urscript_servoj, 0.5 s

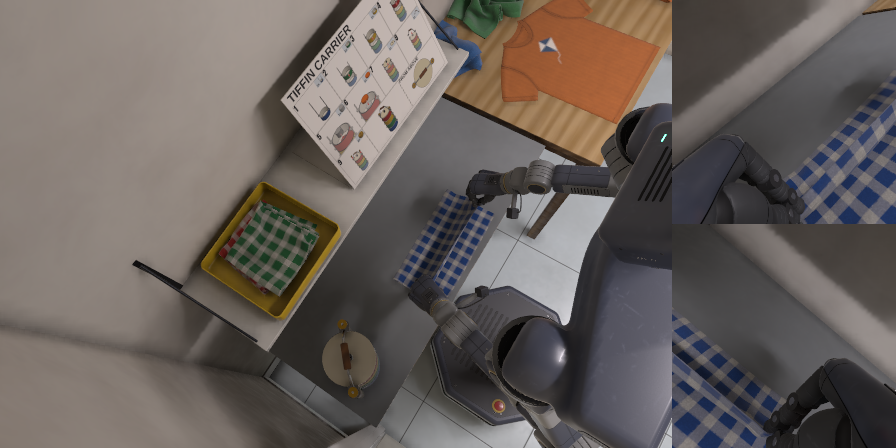R joints -46 -37 29 98 21 -26 4, 329 -218 95, 4 8 -100, 98 17 5, 0, tips 15 39 125, 24 47 125, 8 50 127, -10 43 56, -22 41 51. L joints -13 -30 -5 98 9 -23 -5, 312 78 97, 9 -17 -98, -95 28 -14, 0, tips 14 -42 126, 24 -46 124, 7 -49 126, -10 -43 56, -22 -42 51. Torso joints 806. Base. Camera 206 372 1484, 29 -21 -93, -82 -56 -13
servoj([-0.7992, -0.6420, 0.5147, 1.7153, 0.3651, -0.4557, 0.0615]) # right
rq_move(255) # right
set_thumb([0.015, 0.039, 0.125]) # right
set_index([0.024, 0.047, 0.125]) # right
set_middle([0.008, 0.050, 0.127]) # right
set_ring([-0.010, 0.043, 0.056]) # right
set_little([-0.022, 0.041, 0.051]) # right
servoj([-0.2325, -0.5221, -0.0858, 1.7074, 0.1655, -0.4029, -0.0817]) # left
rq_move(255) # left
set_thumb([0.014, -0.042, 0.126]) # left
set_index([0.024, -0.046, 0.124]) # left
set_middle([0.007, -0.049, 0.126]) # left
set_ring([-0.010, -0.043, 0.056]) # left
set_little([-0.022, -0.042, 0.051]) # left
set_torso([0.806])
set_base([0.000, 0.000, 0.0000])

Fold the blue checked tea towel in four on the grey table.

servoj([-0.7959, -0.6441, 0.5090, 1.7099, 0.3642, -0.4472, 0.0613]) # right
set_thumb([0.017, 0.060, 0.118]) # right
set_index([0.021, 0.040, 0.122]) # right
set_middle([0.005, 0.040, 0.121]) # right
set_ring([-0.010, 0.042, 0.056]) # right
set_little([-0.021, 0.041, 0.051]) # right
servoj([-0.2358, -0.5204, -0.0832, 1.6985, 0.1693, -0.3956, -0.0840]) # left
set_thumb([0.016, -0.061, 0.119]) # left
set_index([0.021, -0.040, 0.122]) # left
set_middle([0.005, -0.040, 0.121]) # left
set_ring([-0.011, -0.043, 0.055]) # left
set_base([0.000, 0.000, 0.0002])
